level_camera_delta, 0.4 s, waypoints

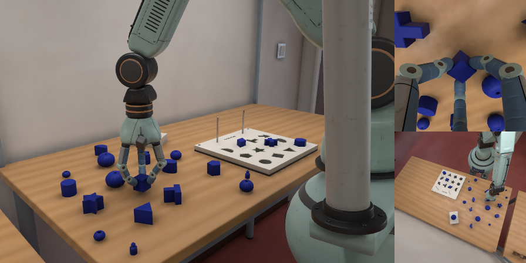R -128 323 703, 0 100 0, -94 0 33, 29, tips 0 -20 146, 20 11 146, -22 12 146. Base. Camera 365, 0 29 96, 100 0 0

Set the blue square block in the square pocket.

R560466534500498500483t500507497i488494495m511496496
